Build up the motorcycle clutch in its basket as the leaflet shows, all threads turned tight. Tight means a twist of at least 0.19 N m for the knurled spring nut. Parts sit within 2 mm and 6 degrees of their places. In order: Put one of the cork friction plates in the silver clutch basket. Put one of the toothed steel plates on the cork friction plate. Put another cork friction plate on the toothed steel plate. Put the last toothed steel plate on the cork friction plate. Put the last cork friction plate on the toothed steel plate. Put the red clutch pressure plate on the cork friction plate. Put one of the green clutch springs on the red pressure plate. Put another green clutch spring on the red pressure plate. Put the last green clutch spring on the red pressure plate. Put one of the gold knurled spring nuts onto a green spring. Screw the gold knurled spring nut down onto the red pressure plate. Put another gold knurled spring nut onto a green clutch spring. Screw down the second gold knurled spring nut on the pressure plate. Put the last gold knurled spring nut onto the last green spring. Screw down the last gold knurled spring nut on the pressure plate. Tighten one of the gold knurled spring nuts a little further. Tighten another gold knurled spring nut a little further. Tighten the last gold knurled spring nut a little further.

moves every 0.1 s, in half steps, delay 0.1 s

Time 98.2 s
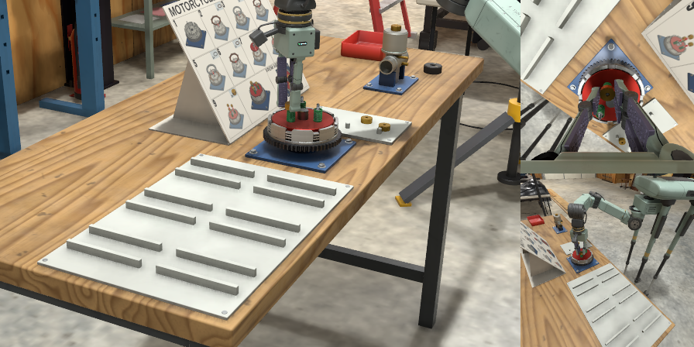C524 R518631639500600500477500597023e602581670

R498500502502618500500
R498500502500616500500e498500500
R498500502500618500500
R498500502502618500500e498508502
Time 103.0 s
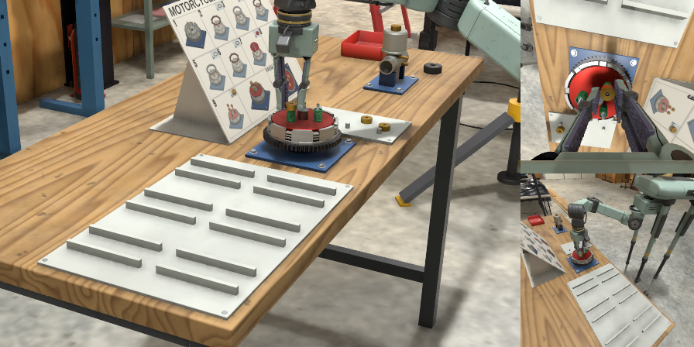C524 R518631639500600500405500530023e600590672

R498500500500590500500
R498500502500612500500
R498500502500616500500
R498500502502618500500
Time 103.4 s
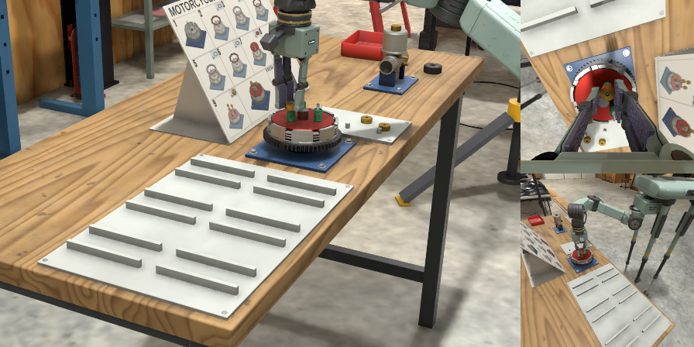C524 R518631639500600500432500573023e601586672

R498500502502618500500
R498500502502620500500e506482494
R498500502502620502500e504492498
R498500502502618502500e502494498
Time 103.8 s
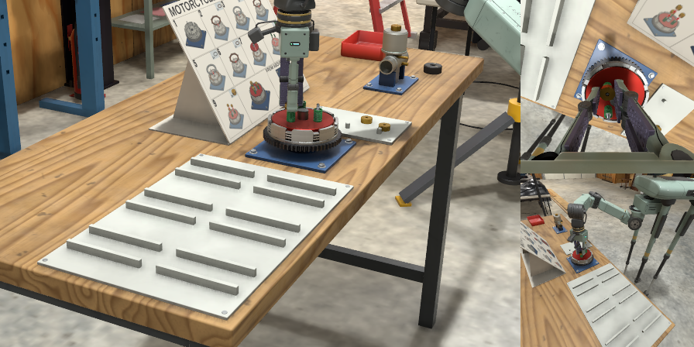C524 R518631639501600500508500600023e602581670

R498500502502618500500e500502500
R498500502500620500500
R498500502500620500500e498506502
R498500502502618500500e500504502
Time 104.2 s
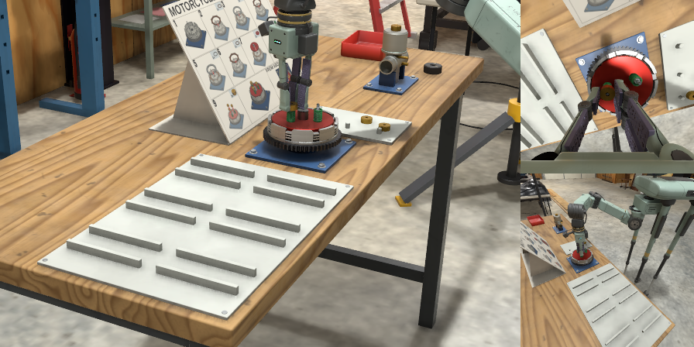C524 R518631639500600500579500561023e602581670

R500500502502620500500
R500500502502618500500e500500500
R500500502500618500500
R500500502500616500500
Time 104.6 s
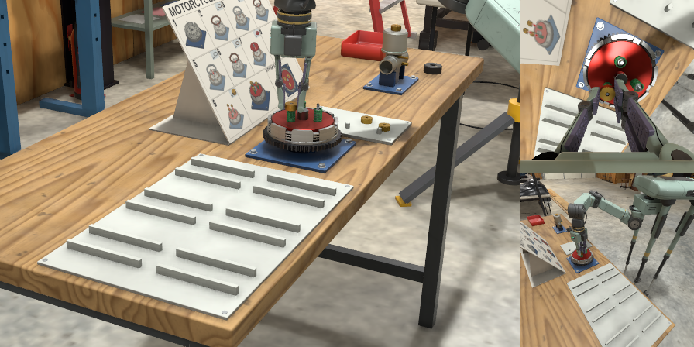C524 R518631639500600500599500483023e602581670

R500500502500610500500
R500500502500570500500
R500500502500530500500
hold
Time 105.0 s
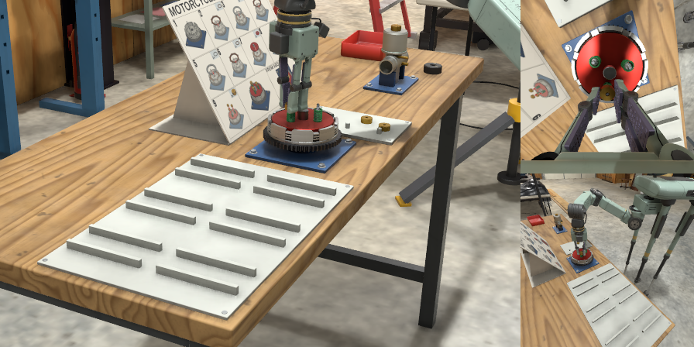C524 R518631639500600500564500423023e603576668

hold
R500500502500500500510
R500500502500500500507
hold
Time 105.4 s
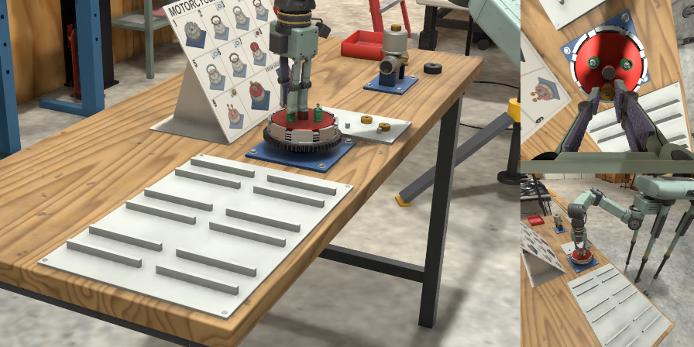C524 R518631639500600500562500421023e603576668

hold
R502496500500498500500
R508480502500488500500
R520462511500474500506
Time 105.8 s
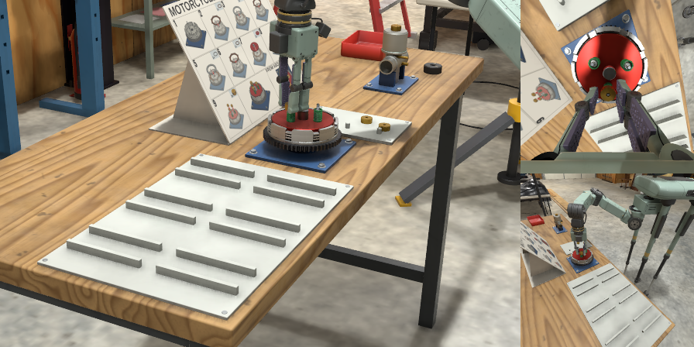C524 R518631640500600500562500422030e603576668

R543460526500444500500e537506519
R563474538500414500500
R574490549500398500500
R578498549500394498500
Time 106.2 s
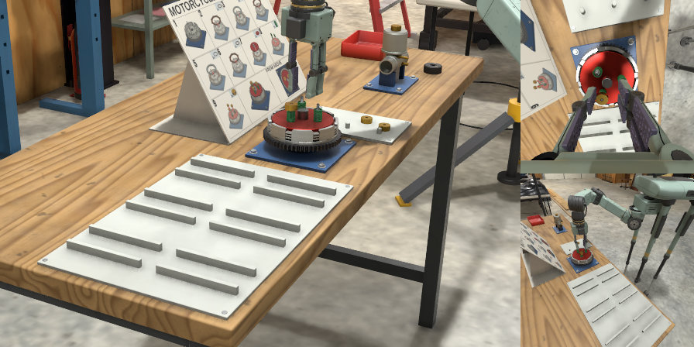C524 R526624644500600500586500449036e611577672

R578500547500396498500
R580500549500392498500
R580500551500392500500e577536525
R578502549500392500500e582514513
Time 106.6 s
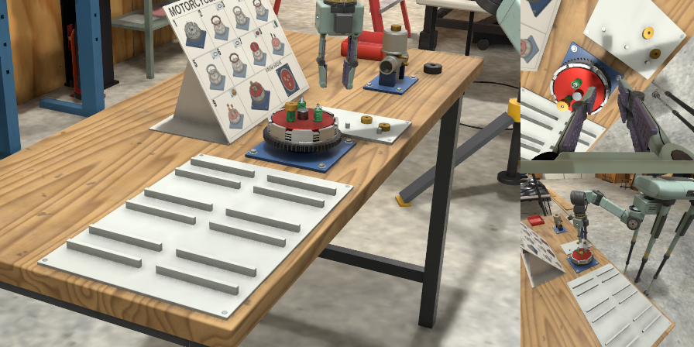C524 R542624654500600500598500522036e626585679

R578506547500392498500e586500503
R576514545500392498500e586500499
R571532543500394498500e578518501
R563552540500398498500e574520499
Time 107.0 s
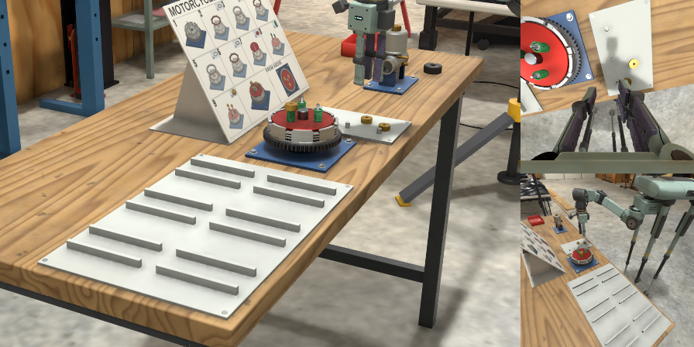C524 R558625664500600500556500583036e644587681

R547574532500410500500e560532500
R531582519500430500500e540546505
R516576509500454500500
R504556502500476500500
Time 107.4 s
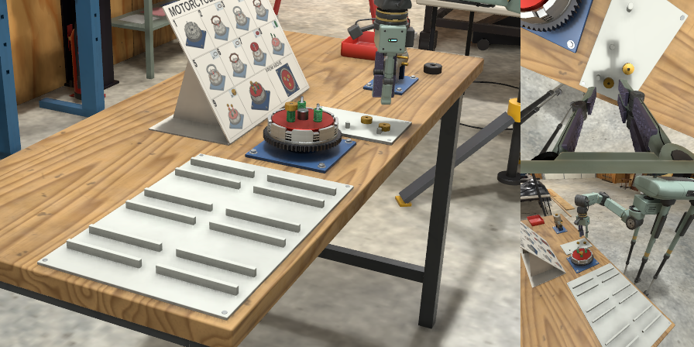C524 R568639670500600500496500600036e657594681

R500530500500490500500
R500510500
hold
hold
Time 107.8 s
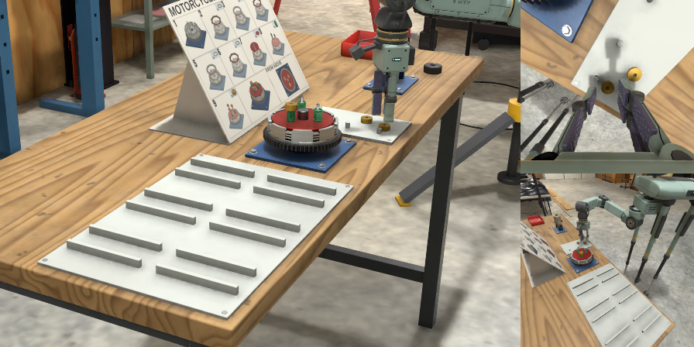C524 R569647671500600500485500599036e658599682

R500512500
R500526500
R500532500
R500526500
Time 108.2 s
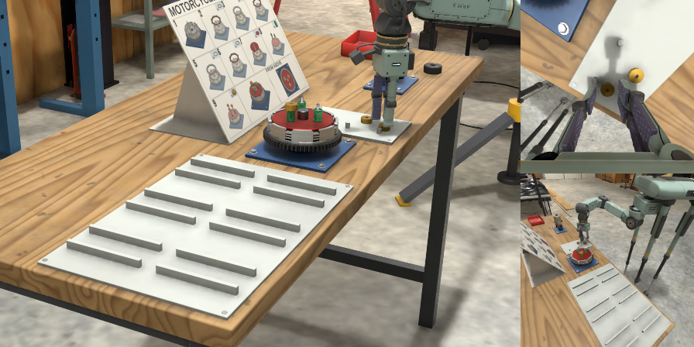C524 R569650671500600500485500599036e658600682

R500516500
hold
hold
R500500500502498500464
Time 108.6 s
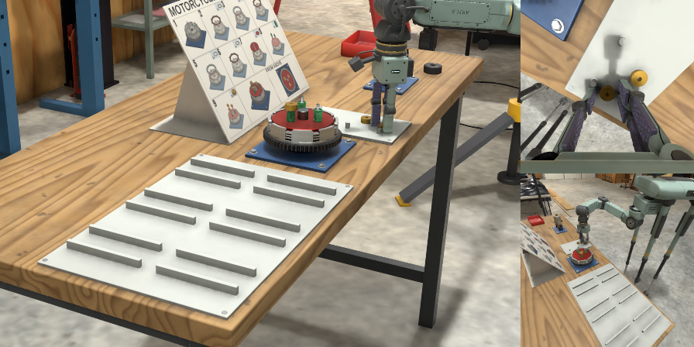C524 R569653671500600500485500599036e658602683

hold
R500500500500500500500
hold
hold
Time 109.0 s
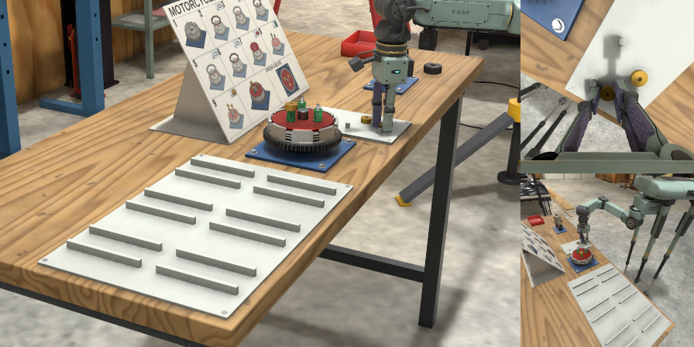C524 R569653671500600500485500599024e658602682

hold
hold
hold
R500476500
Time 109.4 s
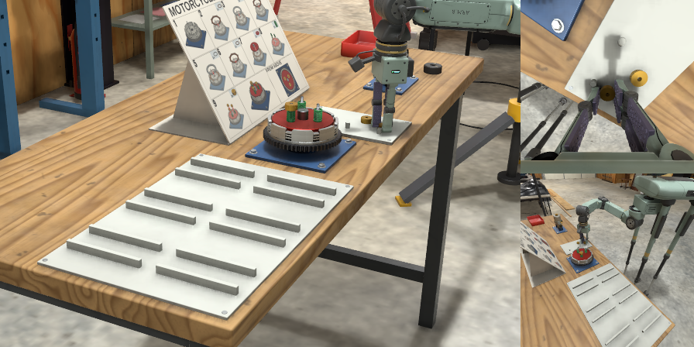C524 R569653671500600500485500599023e658602682

R500450500
R498426498500494500500
R492412496500484498500e488434488
R478412491500458498500e472434489
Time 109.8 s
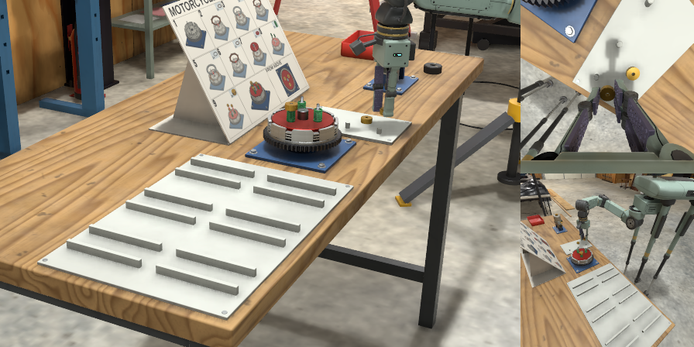C524 R569642671500600500482500598023e657598682

R463422485500428500500e452460496
R455448480500408500500e442488504
R451466478500400500500e444480500
R449482476500398500500e444490502
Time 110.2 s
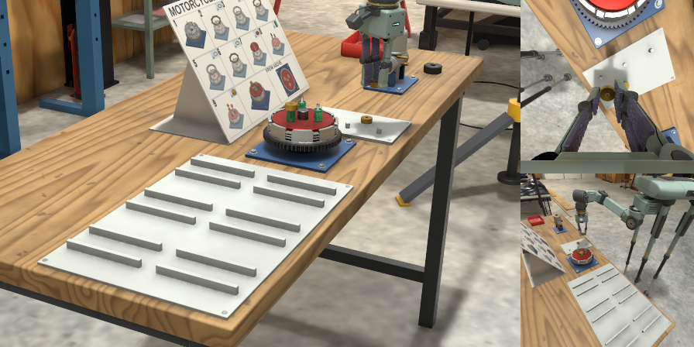C524 R561628668500600500436500577023e649588681

R449492476500396500500e440510506
R451500478500396500500e446500500
R451502480500400500500e450494496
R451500478500398500500e446504498
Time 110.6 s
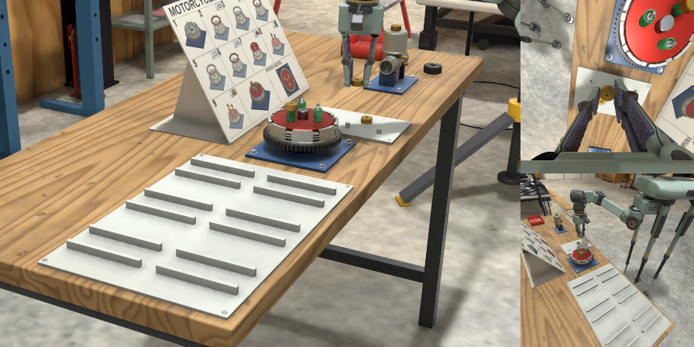C524 R551626663501600500401501514023e637587681

R451502478498396500500e446504496
R451502478500396500500e450496492
R451502478500400502500e450506494
R449500478500398502500e446506492
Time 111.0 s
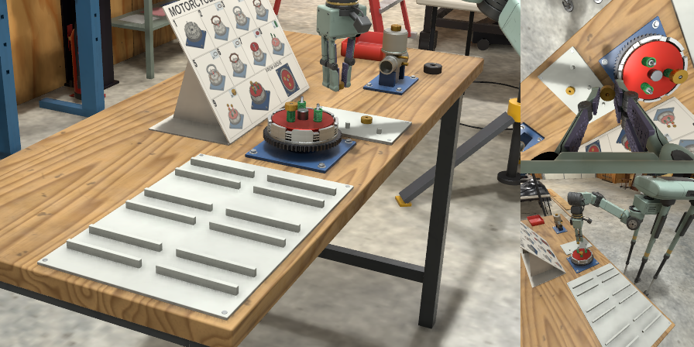C524 R541626658501600500417501445023e627587680

R449502478500396500500e452496488
R451502478500396500500e450496486
R453502478500400500500e448510488
R455502480500402500500
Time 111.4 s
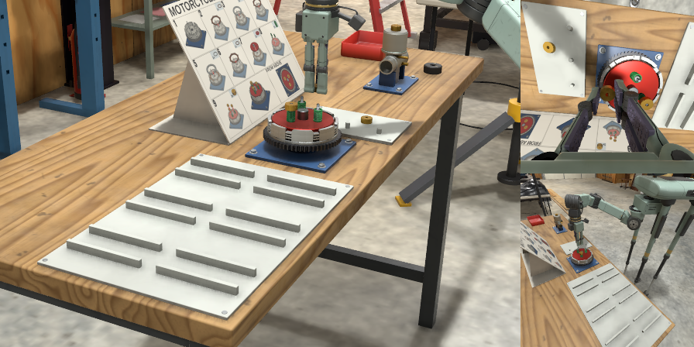C524 R530627654501600500474500403023e616587678

R459502481500414500500
R474500489500446502500
hold
hold
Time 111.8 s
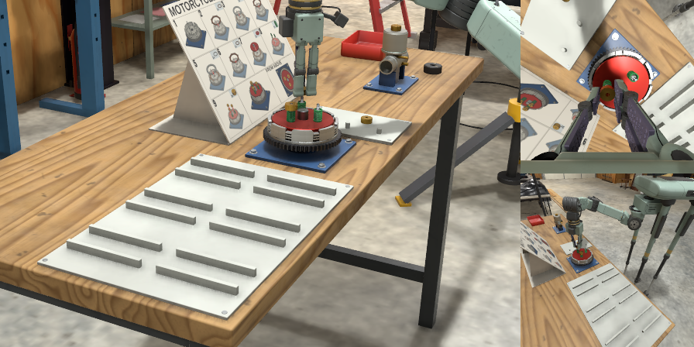C524 R523627651500600500524500403023e606591676

R500500500500500500500
hold
R500500500500502500500
R502504500500510500500
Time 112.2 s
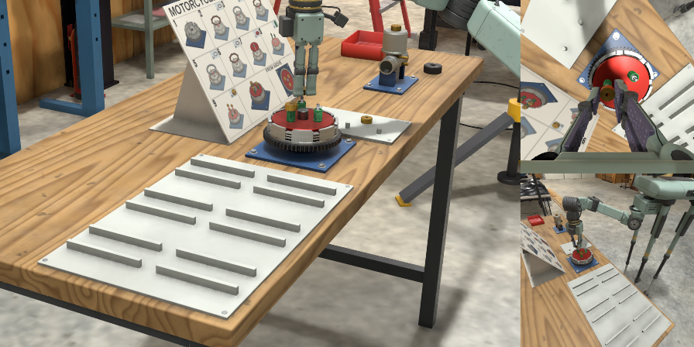C524 R523627651500600500524500403023e606591676

R502508502500518500500
R500512502500514500500
R500512500
R500512500
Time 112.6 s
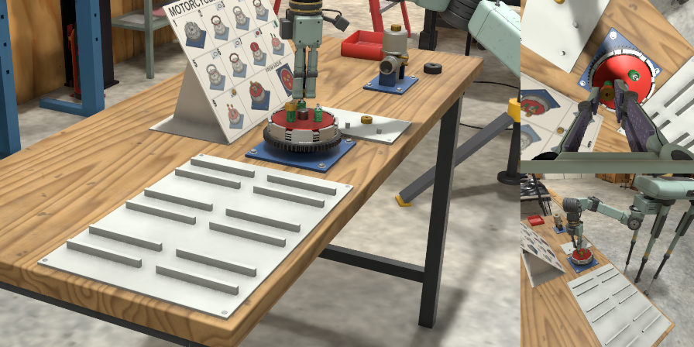C524 R523629651500600500515500401023e607591676

R500512500
R500508500
hold
hold
R500502500500546500500
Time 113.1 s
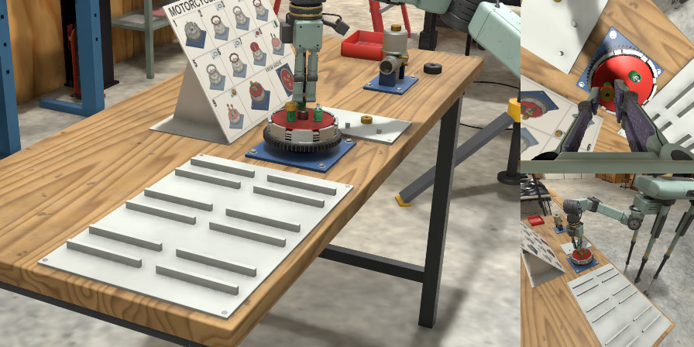C524 R524631651500600500515500401023e607592676

R500502500500592500500
R500502500500616500500
R500502500500618500500
R498502500500616500500
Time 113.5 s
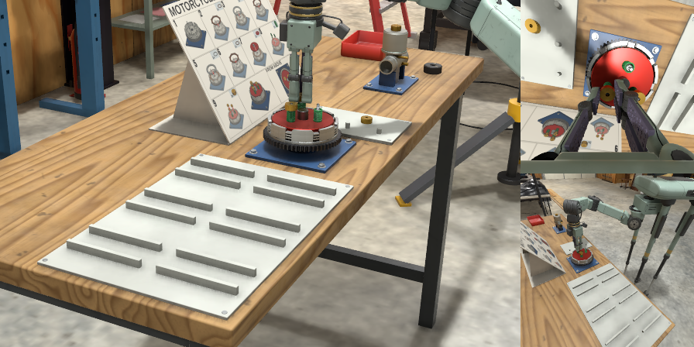C524 R524631651500600500464500407023e608589676

R498502500500618500500
R498502500500616500500
R498502502500616500500
R500502502502618500500e506480494
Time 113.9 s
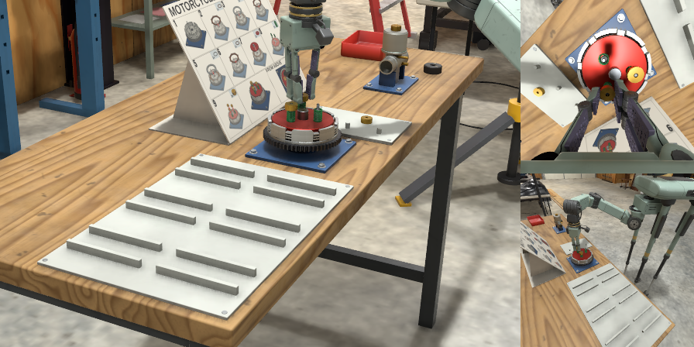C524 R524631651500600500407500463023e610584674

R500502502502616500500e502492498
R498502502500616500500
R498502502500618500500e500500500
R498502502502618500500
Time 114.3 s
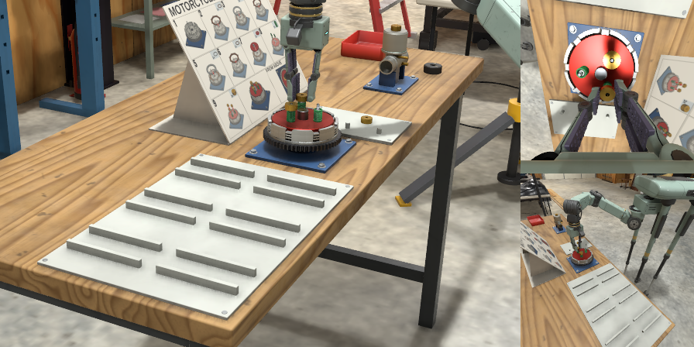C524 R524631651500600500410500543023e610581673

R498502502502616500500e498504500
R500502502500618500500e498506502
R500502502500618500500
R500502502502616500500e500500500
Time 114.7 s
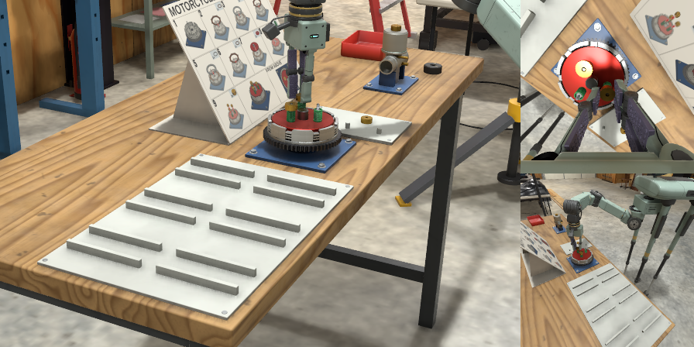C524 R523631651500600500472500596023e610581673

R500502502502618500500
R500502502500616500500e498506502
R500502502500618500500e498506502
R500502502500618500500e500504502
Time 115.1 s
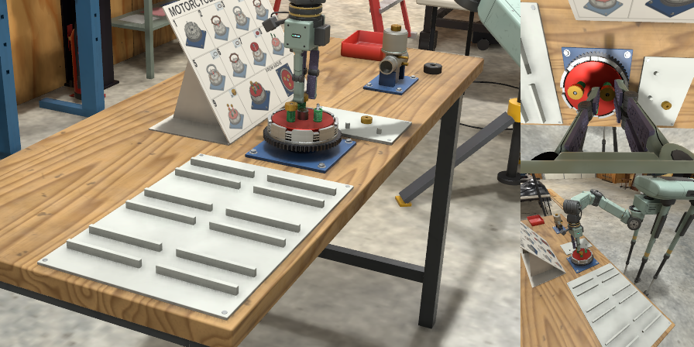C524 R523631651500600500551500586023e610580673

R500502502500618500500e498506502
R500502502500614500500
R500502502500616500500e500500500
R500502500500618500500e498500500
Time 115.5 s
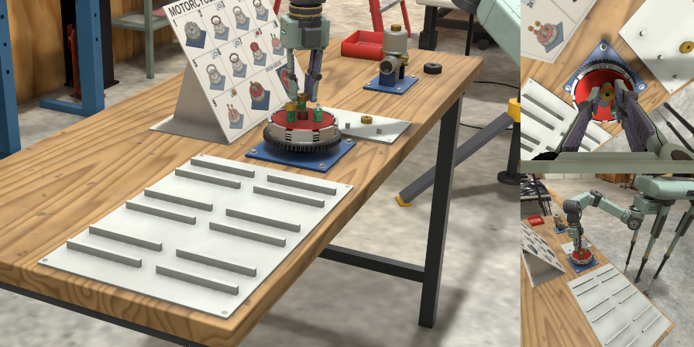C524 R523631651500600500598500521023e610581673

R500502500500616500500
R500502500500614500500e502476490
R500502500500610500500e498496498
R500502500500572500500e496512504
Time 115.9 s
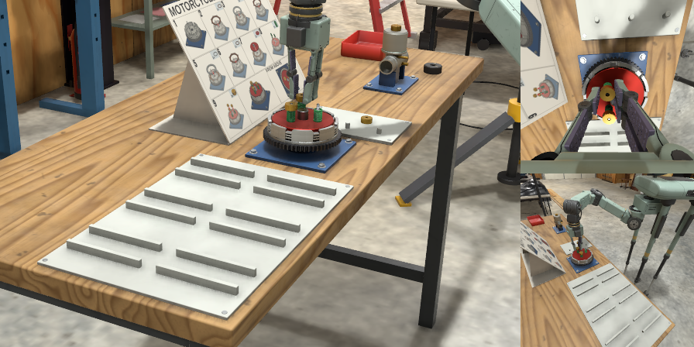C524 R523631651500600500581500442023e611578673

R500502500500528500500
hold
hold
R500502500500498500510
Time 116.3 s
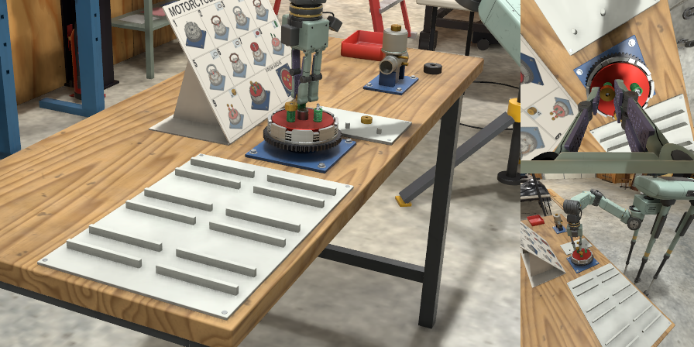C524 R524631651500600500558500419023e611580673

R500502500500498500507
hold
hold
R498500500500492500500
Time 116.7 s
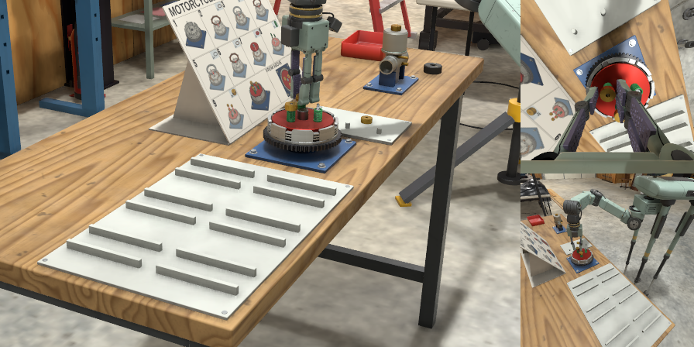C524 R524631651500600500559500419030e611580673

R498500500500454500500
R500500500500412500500
R500498500500390500500
R500498500500384498500
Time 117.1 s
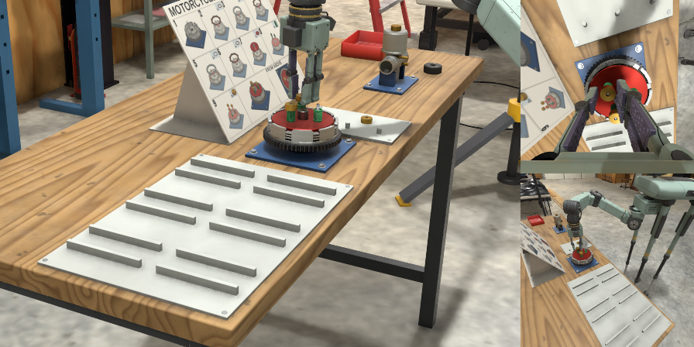C524 R523631651500600500580500440030e610582674

R500498500500384500500e490532510
R500500500500386500500
R500500500500384500500
R500500500500386500500
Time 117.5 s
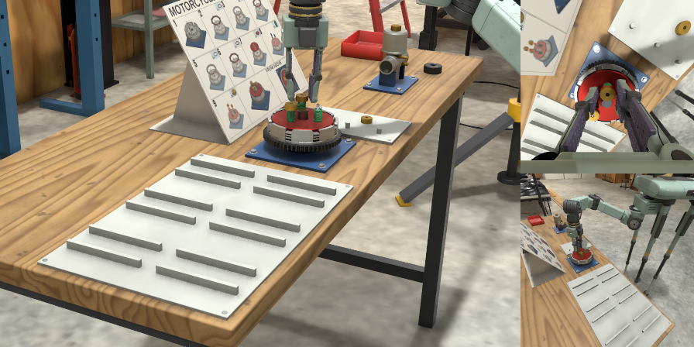C524 R523631651500600500598500519030e608588676

R500502500500384500500e502500500
R500500500500386500500
R500500500500384500500
R500500498500382500500e502498500
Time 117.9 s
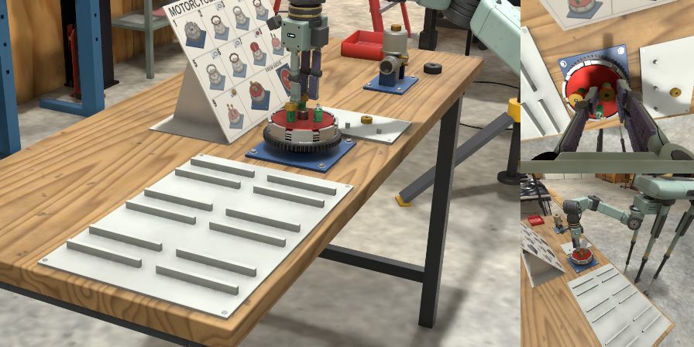C524 R523631651500600500554500584030e608590676

R500500500500382500500
R502498500500384500500e500502500
R500500500500386500500e502494498
R500502500500386500500e502490498
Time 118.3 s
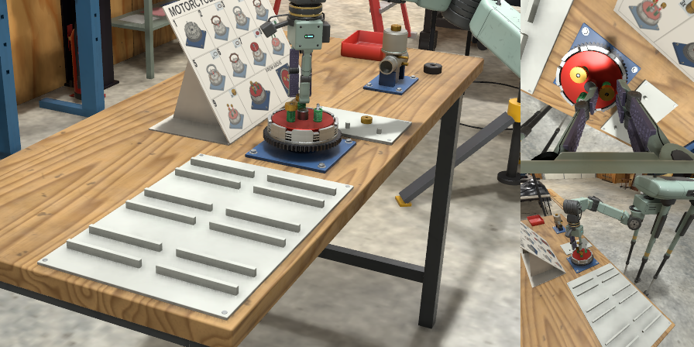C524 R523631651500600500474500597030e608591676

R500500500500386500500
R500500500500382500500e500504502
R500500500500384500500e500494498
R500500500500384500500
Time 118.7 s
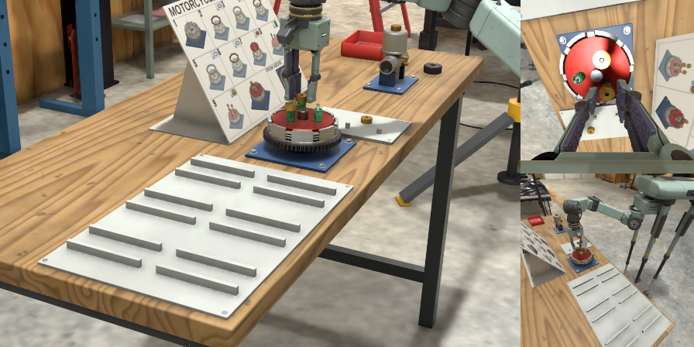C524 R523631651500600500412500547030e608590676

R500500500500384500500e496510502
R500500500500384500500e498494498
R500500500500382500500
R500500500500384500500e498502500
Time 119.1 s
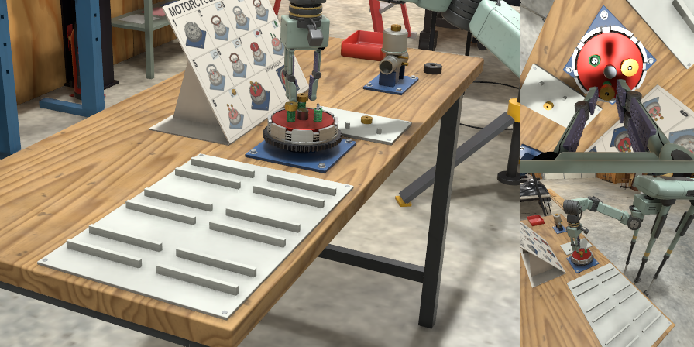C524 R523631651500600500405500468030e608590676

R500500500500384500500e500492498
R500500500500384500500
R500500500500384500500
R500502500500392500500
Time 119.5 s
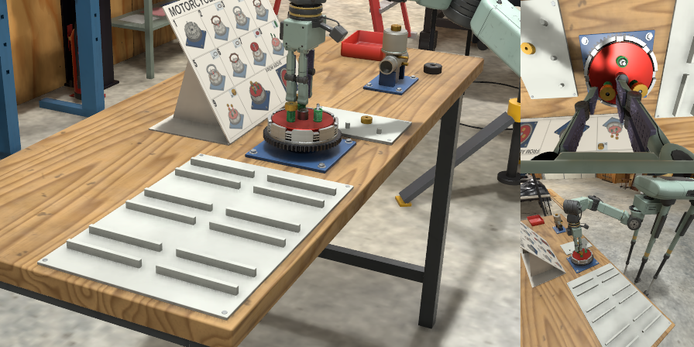C524 R524631651500600500459500409030e608590676

R500500500500428498500
R500500500500472500500
hold
R500500500500500500470
